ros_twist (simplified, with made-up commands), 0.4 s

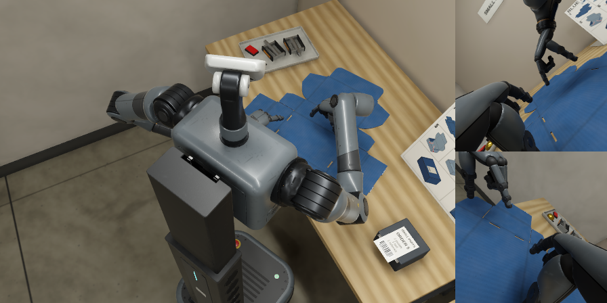R 541 -6 880, 0 0 -100, 23 97 0, 71, tips 17 -13 122, 29 105 124, 6 44 75, -13 40 67. L 398 145 873, 51 -6 -86, -84 18 -51, 71, tips 17 13 122, 29 -105 123, 6 -43 75, -13 -40 67. Base. Camera -396 -409 2219, 39 38 -84, 64 -76 -5

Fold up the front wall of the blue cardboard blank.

right_twist: {linear: {x: 0.000, y: 0.000, z: 0.000}, angular: {x: 0.00, y: 0.00, z: 0.00}}
right_gripper: {position: 0.070}
right_thumb: {thumb_x: 0.000, thumb_y: 0.000, thumb_z: 0.000}
right_index: {index_x: 0.000, index_y: 0.000, index_z: 0.000}
right_middle: {middle_x: 0.000, middle_y: 0.000, middle_z: 0.000}
right_ring: {ring_x: 0.000, ring_y: 0.000, ring_z: 0.000}
left_twist: {linear: {x: -0.131, y: -0.107, z: -0.042}, angular: {x: -0.11, y: 0.06, z: -0.37}}
left_gripper: {position: 0.071}
left_thumb: {thumb_x: 0.000, thumb_y: 0.000, thumb_z: 0.000}
left_index: {index_x: 0.000, index_y: 0.000, index_z: 0.000}
left_middle: {middle_x: 0.000, middle_y: 0.000, middle_z: 0.000}
left_ring: {ring_x: 0.000, ring_y: 0.000, ring_z: 0.000}
cmd_vel: {linear: {x: 0.000, y: 0.000}, angular: {z: 0.000}}
